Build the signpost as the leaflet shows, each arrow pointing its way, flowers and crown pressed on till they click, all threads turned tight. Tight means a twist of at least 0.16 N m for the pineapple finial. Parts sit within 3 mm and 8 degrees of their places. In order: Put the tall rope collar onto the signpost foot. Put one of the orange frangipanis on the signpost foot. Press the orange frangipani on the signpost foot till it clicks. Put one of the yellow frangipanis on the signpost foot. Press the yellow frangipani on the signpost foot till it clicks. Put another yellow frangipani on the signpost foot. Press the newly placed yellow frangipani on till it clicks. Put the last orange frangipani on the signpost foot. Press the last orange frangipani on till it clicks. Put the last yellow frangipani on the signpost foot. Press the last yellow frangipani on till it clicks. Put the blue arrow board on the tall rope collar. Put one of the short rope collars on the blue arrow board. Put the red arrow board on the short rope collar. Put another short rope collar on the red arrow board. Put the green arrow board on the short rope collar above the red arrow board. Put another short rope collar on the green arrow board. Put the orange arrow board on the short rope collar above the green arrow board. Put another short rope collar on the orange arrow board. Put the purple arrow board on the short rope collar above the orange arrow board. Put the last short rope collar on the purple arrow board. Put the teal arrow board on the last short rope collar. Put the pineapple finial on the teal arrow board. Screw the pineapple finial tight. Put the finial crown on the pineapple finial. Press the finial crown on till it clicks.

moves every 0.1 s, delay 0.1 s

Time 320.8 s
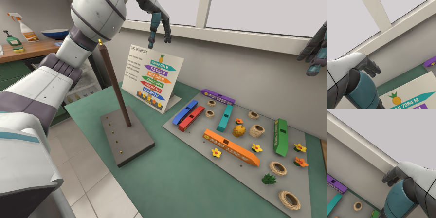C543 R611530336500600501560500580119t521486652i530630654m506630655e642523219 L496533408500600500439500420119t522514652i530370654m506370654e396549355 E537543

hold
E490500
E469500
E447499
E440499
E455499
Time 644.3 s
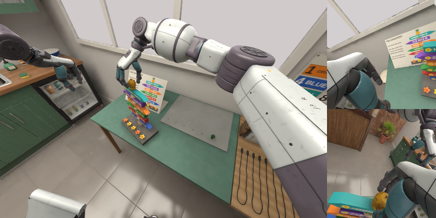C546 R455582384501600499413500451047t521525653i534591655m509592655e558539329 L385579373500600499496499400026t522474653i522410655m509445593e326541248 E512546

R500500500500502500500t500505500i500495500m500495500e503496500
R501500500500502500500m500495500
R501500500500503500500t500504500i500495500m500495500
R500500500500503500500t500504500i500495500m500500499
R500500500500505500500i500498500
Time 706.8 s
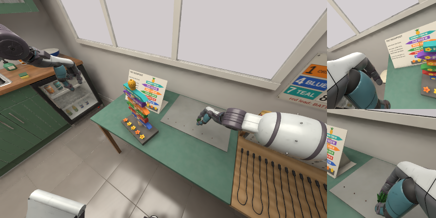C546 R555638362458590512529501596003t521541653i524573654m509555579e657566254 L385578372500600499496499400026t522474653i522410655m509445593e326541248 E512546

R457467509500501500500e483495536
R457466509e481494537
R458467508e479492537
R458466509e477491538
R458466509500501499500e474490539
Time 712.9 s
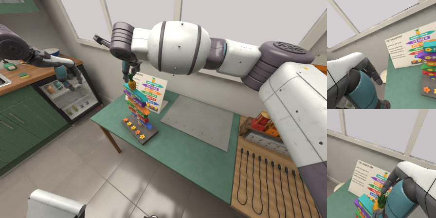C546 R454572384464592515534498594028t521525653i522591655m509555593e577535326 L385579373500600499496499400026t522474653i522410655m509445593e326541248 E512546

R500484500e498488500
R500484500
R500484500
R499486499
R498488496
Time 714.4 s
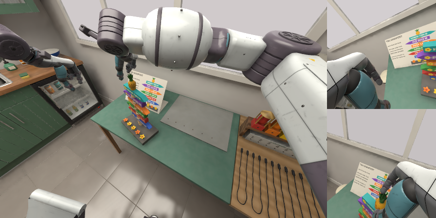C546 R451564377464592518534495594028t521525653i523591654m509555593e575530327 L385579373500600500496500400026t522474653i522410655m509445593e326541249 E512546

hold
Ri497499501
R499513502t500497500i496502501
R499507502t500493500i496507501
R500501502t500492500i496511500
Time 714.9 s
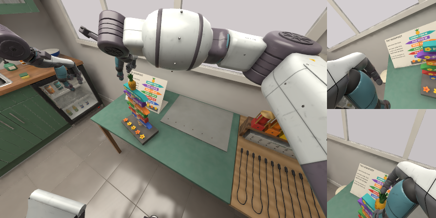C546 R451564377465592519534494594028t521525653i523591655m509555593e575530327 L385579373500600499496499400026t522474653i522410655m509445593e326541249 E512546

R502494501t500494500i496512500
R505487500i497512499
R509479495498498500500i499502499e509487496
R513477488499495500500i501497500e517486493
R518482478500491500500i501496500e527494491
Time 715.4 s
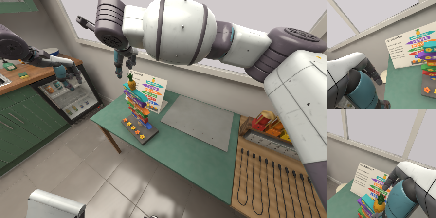C546 R453559374465592515533497594042t521517653i520604654m509555593e577527325 L385578372500600499496499400026t522474653i522410655m509445593e326541247 E512546

R521490472500488500500e535501489
R523497470499486500500e538506488
R522498472499486500500e537507487
R517499478499489501500e528507489
R510499485499492500500
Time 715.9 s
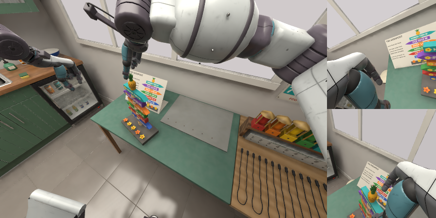C546 R465553359462592507510497599041t521516653i521600654m509555593e597528318 L385578373500600500496500400026t522474653i522410655m509445593e326541248 E512546

R504500492
hold
hold
hold
hold
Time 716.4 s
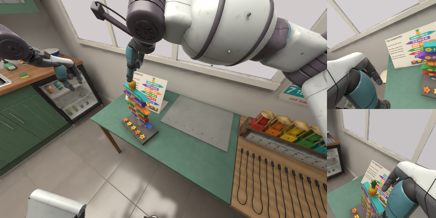C546 R467553356462592505505497600041t521516653i521600654m509555593e600528317 L385579373500600500496500400026t522474653i522410655m509445593e326541248 E512546

hold
R501500500
hold
R500501500
hold
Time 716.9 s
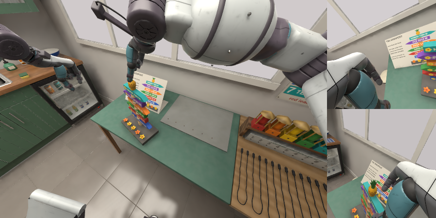C546 R467553356462592504505497600041t521516653i521600654m509555593e600528317 L385578373500600500496500400026t522474653i522410655m509445593e326541248 E512546

hold
hold
hold
hold
hold
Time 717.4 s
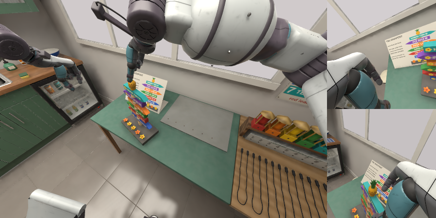C546 R467553356462592504505497600041t521516653i521600654m509555593e600528317 L385579373500600499496500400026t522474653i522410655m509445593e326541248 E512546

hold
hold
hold
hold
hold
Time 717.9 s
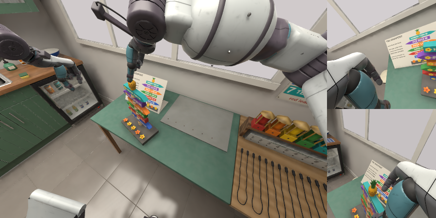C546 R467553356462592504505497600041t521516653i521600654m509555593e600528317 L385579373500600500496500400026t522474653i522410655m509445593e326541248 E512546

done
